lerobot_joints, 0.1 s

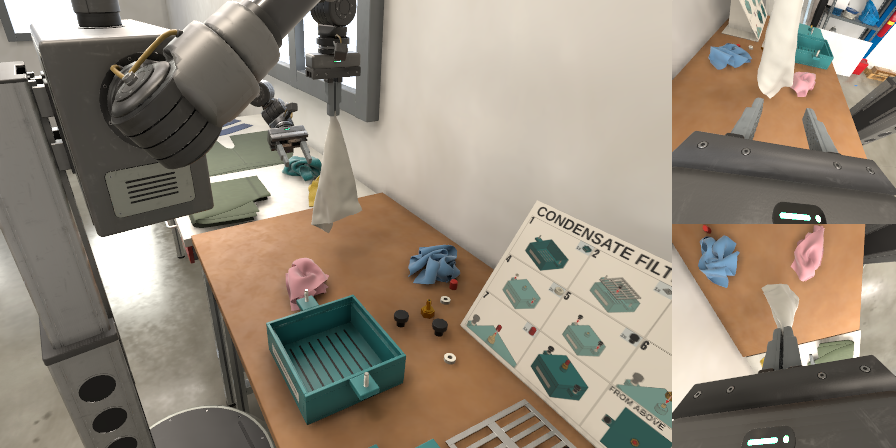R joints 126 -1 -108 93 -70 36 104, 480 -2 1211, -1 0 -100, -99 17 1, 2. L joints 78 54 -102 91 -31 48 42, 498 212 1022, -16 -89 -42, -98 18 0, 56. Torso joints 830. Base. Camera -50 -816 1454, 48 73 -48, 83 -55 0
{"right_j1.pos": 126.1, "right_j2.pos": -0.5, "right_j3.pos": -107.6, "right_j4.pos": 92.9, "right_j5.pos": -70.2, "right_j6.pos": 35.5, "right_j7.pos": 103.5, "right_grip.pos": 2, "left_j1.pos": 78.1, "left_j2.pos": 53.6, "left_j3.pos": -101.7, "left_j4.pos": 91.2, "left_j5.pos": -30.9, "left_j6.pos": 48.4, "left_j7.pos": 42.4, "left_grip.pos": 51, "t1.pos": 829.7, "forward.pos": 0.0, "left.pos": 0.0, "turn_left.pos": 0.0}

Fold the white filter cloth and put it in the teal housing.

{"right_j1.pos": 126.1, "right_j2.pos": -0.5, "right_j3.pos": -107.6, "right_j4.pos": 92.9, "right_j5.pos": -70.2, "right_j6.pos": 35.5, "right_j7.pos": 103.6, "right_grip.pos": 4, "left_j1.pos": 78.1, "left_j2.pos": 53.6, "left_j3.pos": -101.7, "left_j4.pos": 91.2, "left_j5.pos": -30.9, "left_j6.pos": 48.4, "left_j7.pos": 42.4, "left_grip.pos": 51, "t1.pos": 829.7, "forward.pos": 0.0, "left.pos": 0.0, "turn_left.pos": 0.0}
